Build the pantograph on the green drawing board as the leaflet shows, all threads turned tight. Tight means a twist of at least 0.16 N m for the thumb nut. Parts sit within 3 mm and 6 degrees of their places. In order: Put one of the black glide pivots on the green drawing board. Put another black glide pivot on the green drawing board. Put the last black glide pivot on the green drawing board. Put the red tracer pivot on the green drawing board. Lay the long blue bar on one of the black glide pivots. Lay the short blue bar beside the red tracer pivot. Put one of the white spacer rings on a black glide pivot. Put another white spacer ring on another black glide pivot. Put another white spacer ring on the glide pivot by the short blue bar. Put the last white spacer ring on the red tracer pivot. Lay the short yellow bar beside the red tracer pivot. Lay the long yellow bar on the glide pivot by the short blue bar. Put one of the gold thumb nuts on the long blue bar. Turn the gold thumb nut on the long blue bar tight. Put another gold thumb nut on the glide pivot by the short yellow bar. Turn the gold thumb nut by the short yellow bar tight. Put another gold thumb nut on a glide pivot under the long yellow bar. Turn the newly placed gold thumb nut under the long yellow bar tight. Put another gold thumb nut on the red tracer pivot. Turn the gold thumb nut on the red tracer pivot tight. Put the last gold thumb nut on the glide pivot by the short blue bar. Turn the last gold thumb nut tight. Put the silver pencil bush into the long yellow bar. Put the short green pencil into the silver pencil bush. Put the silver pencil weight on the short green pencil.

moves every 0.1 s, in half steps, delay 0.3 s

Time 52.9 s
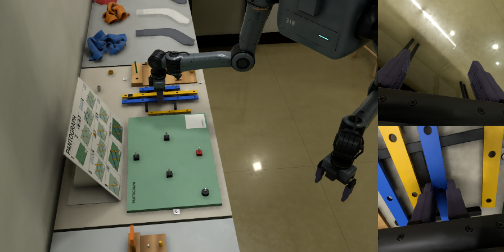C543 R467801623500600501510501400021e555734609 L620776471500600500565500424094e674727543

R503448477500506500500
R506442451500508500500
R509450424498512500500
R511468410498516500500
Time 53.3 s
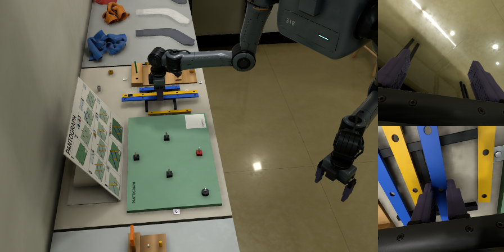C543 R467796622500600501508501400021e556735610 L620776471500600500565500424094e674727543

R512486404500516500500
R512494400500516498500
R512498400498516498500
R512500400498516500500
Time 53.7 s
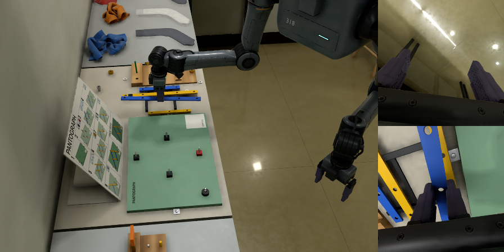C543 R469787604499600500498500400021e559735612 L620776471500600500565500424094e674727543

R514500400500516500500
R512500400500518500500
R512500402498518500500
R512500400498516500500
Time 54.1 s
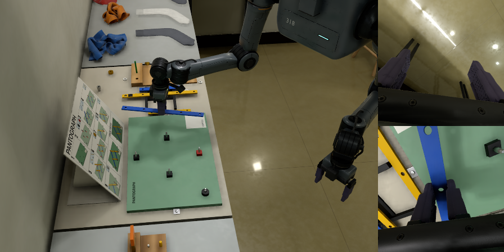C543 R472787582500600500485500401021e557735610 L620776471500600500565500424094e674727543

R512500400500516500500
R512498400500516500500
R512498400498516500500
R514500402498516500500
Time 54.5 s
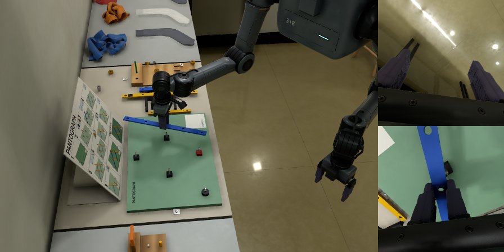C543 R475787560500600500472500404021e552734605 L620776471500600500565500424094e674727543

R514500400500516500500
R512500400500516500500
R512500402498516500500
R513502406498516500500
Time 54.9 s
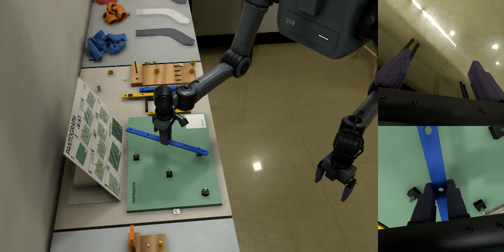C543 R478787537500600500460500408021e546731594 L620776471500600500565500424094e674727543

R512504418500514500500
R509506440500510500500
R504506465498506500500
R502504486
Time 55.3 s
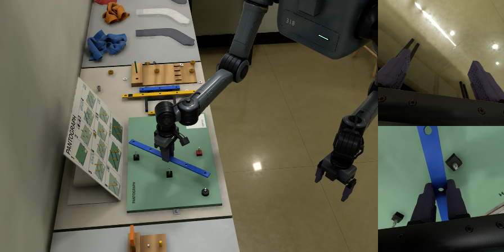C543 R481787516500600500449500414021e543725578 L620776471500600500565500424094e674727543

hold
hold
hold
hold
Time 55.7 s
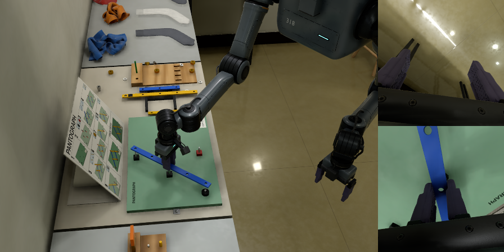C543 R482788509500600500445500416021e543721570 L620776471500600500565500424094e674727543

R498500502
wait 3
R500512500502500502500
R500524500
R500524498
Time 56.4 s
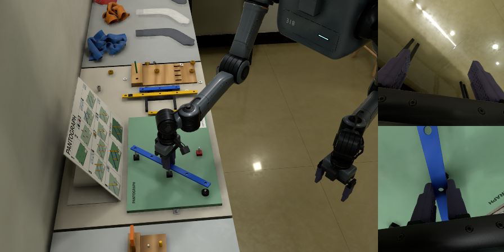C543 R482788509500600499445500416021e543722570 L620776471500600500565500424094e674727543

R500518498
R500514500
R500514500
R500516500
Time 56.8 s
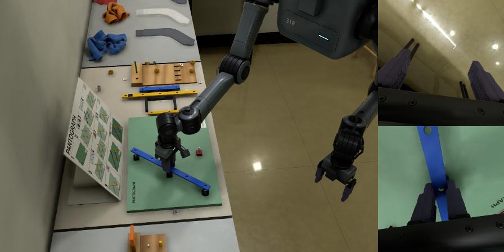C543 R482792509499600501445500416021e543721568 L620776471500600500565500424094e674727543

R500514500
R500514500
R500514500
R500508500
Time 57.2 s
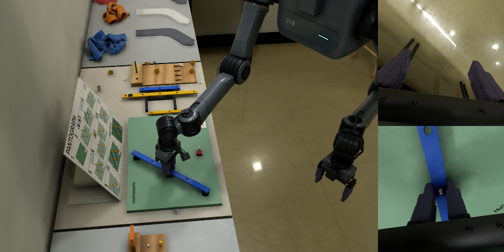C543 R482796509499600500445500416021e543720567 L620776471500600500565500424094e674727543

hold
hold
R500502500500500502511
hold
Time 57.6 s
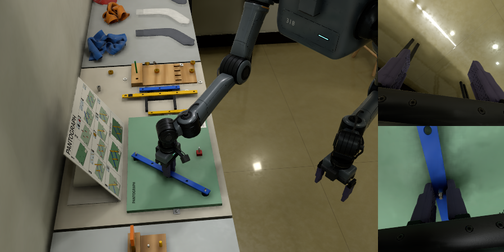C543 R482798509500600500446500416021e543720567 L620776471500600500565500424094e674727543

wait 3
R500502500
R500488502
R500464502
R498444514500498500500
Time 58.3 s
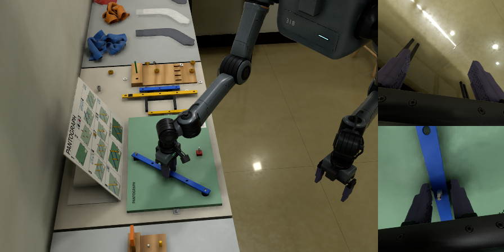C543 R482798509499600500446500416032e543720567 L620776471500600500565500424094e674727543

R493436539500494500500
R492450567500490498500
R491476592502488498500
R488494604502486500500
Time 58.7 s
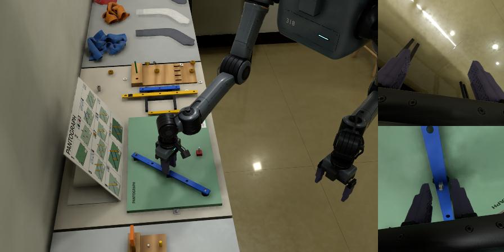C543 R481791510499600500446499416032e543722570 L620776471500600500565500424094e674727543

R488500604500484500500
R488500604500486498500
R486500604502486498500
R486500604502486500500
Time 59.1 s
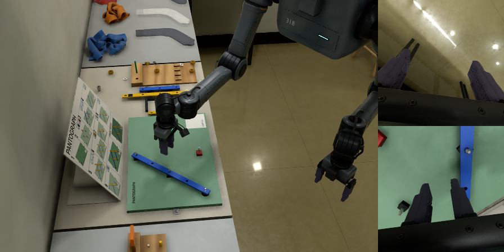C543 R479784529499600500454500411032e543729587 L620776471500600500565500424094e674727543

R486502602500486500500
R488502602500484500500
R488500602500484500500
R486500602502486500500
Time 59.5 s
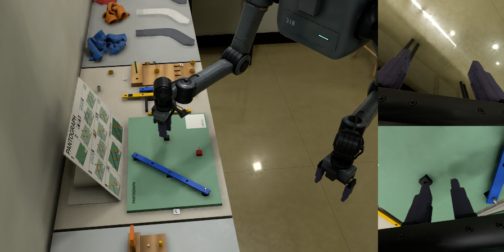C543 R476784552499600500464500407032e548733602 L620776471500600500565500424094e674727543

R486500602502486500500
R486500602500486500500
R488502602500486500500
R488502602502486500500
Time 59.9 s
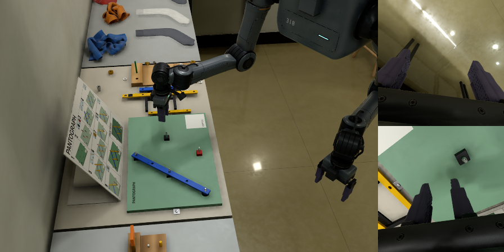C543 R474784575499600500476500403032e554734610 L620776471500600500565500424094e674727543

R486500602502486500500
R486500602500486500500
R488500602500486500500
R488502602502484500500
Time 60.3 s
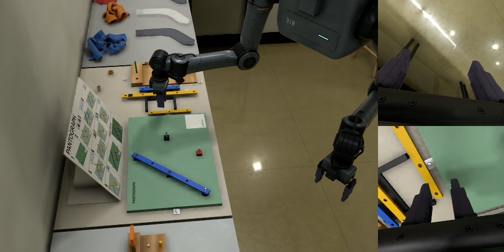C543 R471784598500600500487500401032e558735613 L620776471500600500565500424094e674727543

R486504602502484500500
R488510598500486500500
R489522594500488500500
R491532574502490502500
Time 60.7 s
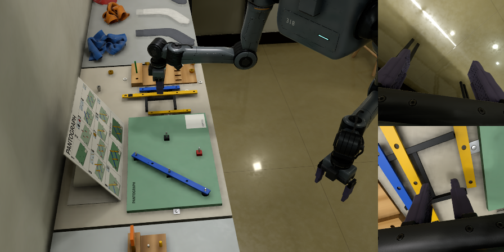C543 R468784621500600500499500400032e557735614 L620776471500600500565500424094e674727543

R495538543502494502500
R498532518
R499516506
R498504502
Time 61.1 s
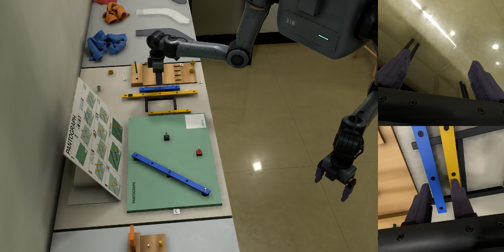C543 R465789641500600500508500400032e551734615 L620776471500600500565500424094e674727543

hold
hold
R500520500
R500540500500500498500
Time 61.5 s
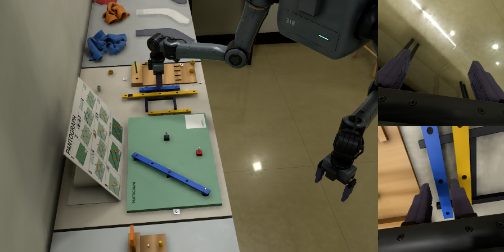C543 R465793644500600500509500400032e550733614 L620776471500600500565500424094e674727543

R500540500
R498528500
R500514500
hold
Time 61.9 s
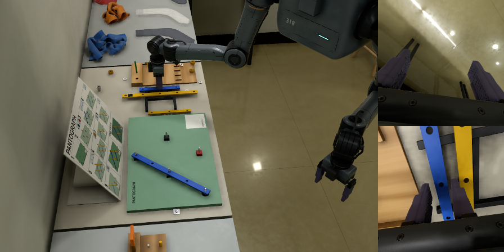C543 R465798644500600500509500400032e549733614 L620776471500600500565500424094e674727543

hold
hold
R500500498500500500468
hold
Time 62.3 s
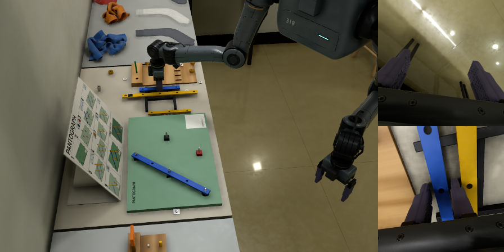C543 R465802644500600500509500400032e548733614 L620776471500600500565500424094e674727543

R500500500
hold
hold
hold
R500496500
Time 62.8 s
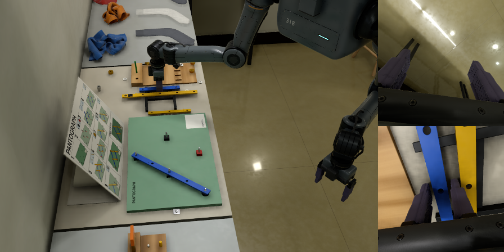C543 R465802644500600500509500400032e548733613 L620776471500600500565500424094e674727543

R502474496
R504452485500502500500
R511442458500508500500
R522446431500514500500
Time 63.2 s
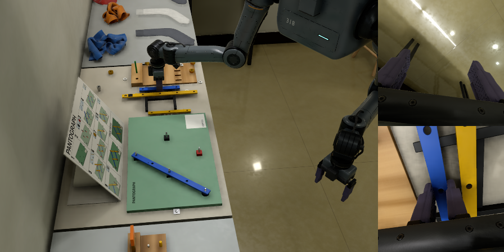C543 R465801644500600500509500400021e548733614 L620776471500600500565500424094e674727543

R527464410500518500500
R530482400498520498500
R532494395498520498500
R532498395500520500500
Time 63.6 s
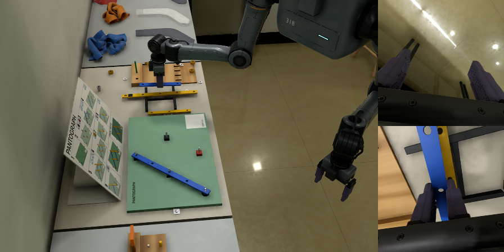C543 R467790635500600501503501400021e555734614 L620776471500600500565500424094e674727543

R532500397500520500500
R532500397498522498500
R530500396498522498500
R530500396498520500500
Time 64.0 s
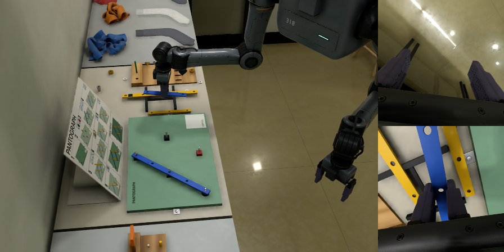C543 R474787612500600501488501401021e563735614 L620776471500600500565500424094e674727543

R530500398500520500500
R530500398500520500500
R530500398498520500500e475500491
R530500398498520500500e470500484
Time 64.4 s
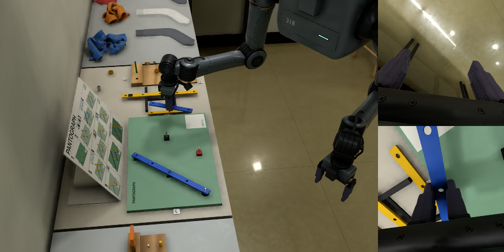C543 R481787589500600500471500404021e565735615 L620776471500600500565500424094e674727543

R530502400500520498500e473498475
R529504404500520498500e476498467
R523506425498516500500e486498465
R516508448498510500500e495498472
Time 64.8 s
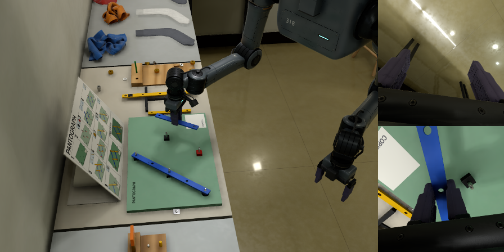C543 R488787566500600500456500410021e560735614 L620776471500600500565500424094e674727543

R509506473
hold
hold
hold
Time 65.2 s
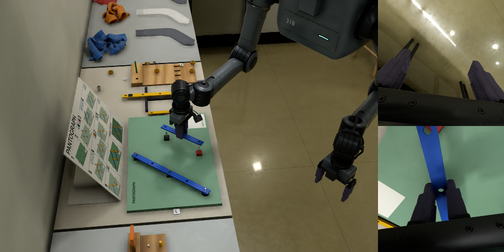C543 R493789549500600500446500416021e556735607 L620776471500600500565500424094e674727543

hold
R500512500
R500524500500502502500
R500524500
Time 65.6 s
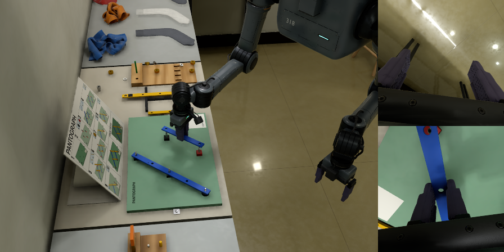C543 R494789548500600500446500416021e556735606 L620776471500600500565500424094e674727543

R500518500
R498514500
R500514500
R502514500
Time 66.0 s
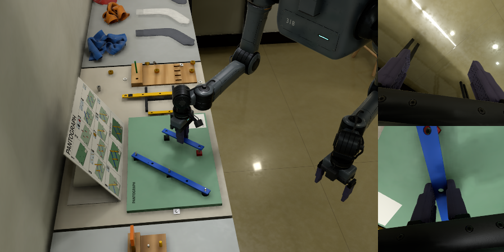C543 R494793548500600500445500417021e558735604 L620776471500600500565500424094e674727543

R500516500
R500516500
R500514500
R500508500
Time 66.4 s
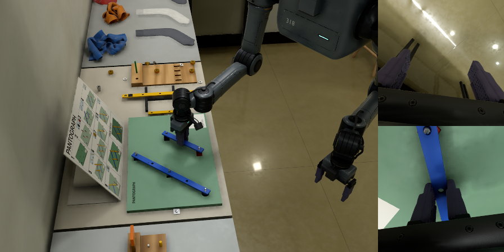C543 R494796548500600500445500416021e560735602 L620776471500600500565500424094e674727543

hold
hold
R500502502502500500510
R500502502502500500509
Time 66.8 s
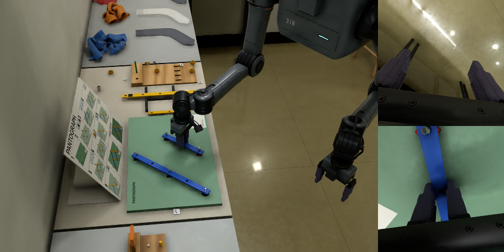C543 R494799548500600500445500417021e561735600 L620776471500600500565500424094e674727543

hold
hold
hold
R500502500
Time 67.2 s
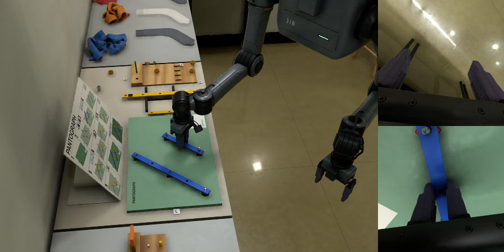C543 R494799548500600500445500417021e561735600 L620776471500600500565500424094e674727543

hold
hold
Re497498488
R498488500
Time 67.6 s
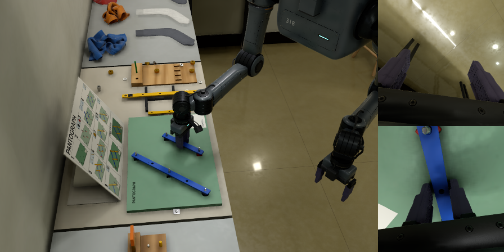C543 R494799548500600501445500417030e561735600 L620776471500600500565500424094e674727543

R498464498
R492454519500496500500
R481472559500490500500
R473490592500488500500
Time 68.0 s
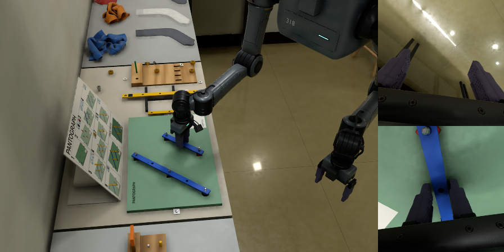C543 R494797548500600500445500417030e560734599 L620776471500600500565500424094e674727543

R474498604500486498500
R477500606500486498500
R481502607500486500500
R485502609500486502500
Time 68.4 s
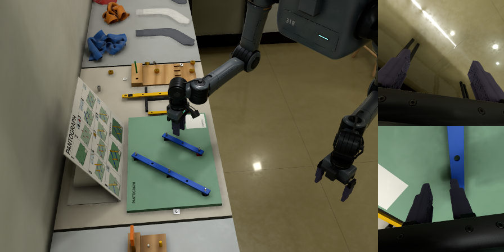C543 R489791562500600500451500413030e559735609 L620776471500600500565500424094e674727543

R491500608502486500500
R497500607502486500500
R501500609500488500500
R509500608500488500500
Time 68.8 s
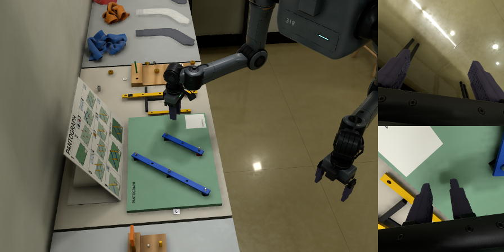C543 R485792586500600500461500408030e566735614 L620776471500600500565500424094e674727543

R515502607502486500500
R519500606502486500500
R525500604500486500500
R532500601500488500500
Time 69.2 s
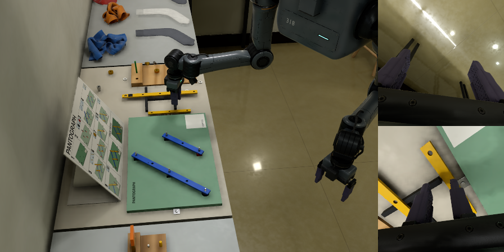C543 R486791611500600500471500404030e573735614 L620776471500600500565500424094e674727543

R540500598502488502500
R548500597502486502500
R557500592502486500500
R563500585502486500500
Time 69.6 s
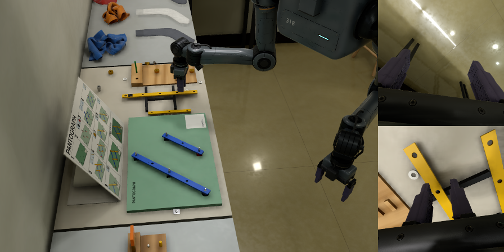C543 R492791634500600499481499402030e577735611 L620776471500600500565500424094e674727543

R570500578500486500500
R564508563500490500500
R541524535502494500500
R518530512e496502498
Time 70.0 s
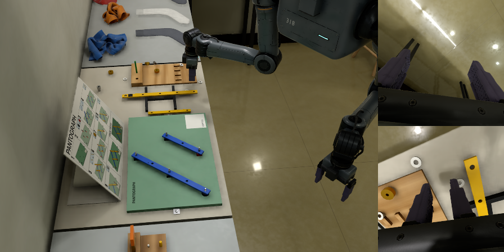C543 R506791654499600500492500400030e580734605 L620776471500600500565500424094e674727543

R506518503e497502508
R500504502e499500508
R500500502500500498500e500500504
R500500500
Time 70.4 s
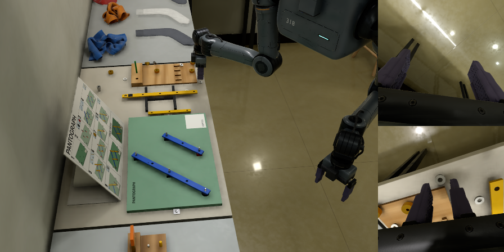C543 R514796661499600500496500400030e579734600 L620776471500600500565500424094e674727543

hold
hold
hold
R500522500
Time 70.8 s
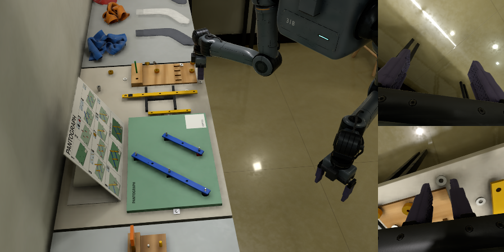C543 R514796661500600500496500400030e579734601 L620776471500600500565500424094e674727543

R502542500
R502540500
R502528500
R500514500
R500504500
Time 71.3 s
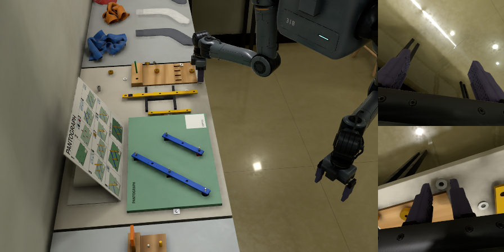C543 R514801661500600500496500400030e577734600 L620776471500600500565500424094e674727543

hold
hold
R500500500500500500470
hold
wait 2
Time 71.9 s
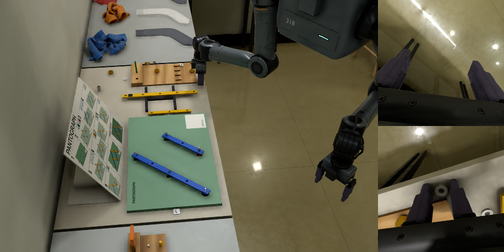C543 R514805661500600500496500400030e575734598 L620776471500600500565500424094e674727543

hold
hold
R500486500
R500460500
R486440498502500502500
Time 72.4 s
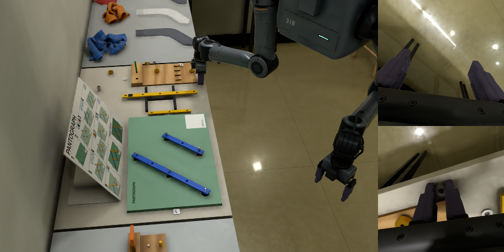C543 R514805661500600500496500400018e575734598 L620776471500600500565500424094e674727543

R461430493502498504500
R433436482503498506500
R412454472503498508500
R406474459503498508500
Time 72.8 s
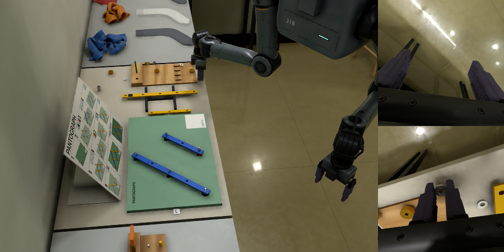C543 R513797661499600501496501400018e579734601 L620776471500600500565500424094e674727543

R409488445503498510500
R417498433501498510500
R426500422499498510500
R433500415499498508500
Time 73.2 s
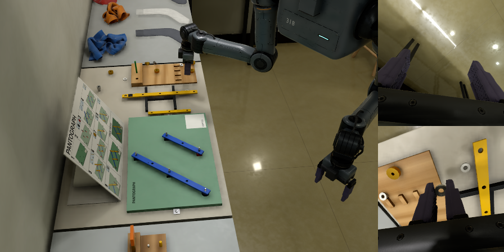C543 R495786655495600504498504400018e576735610 L620776471500600500565500424094e674727543

R443500408499498506500
R452498405497498506500
R460500400495498505500
R465500397494498503500
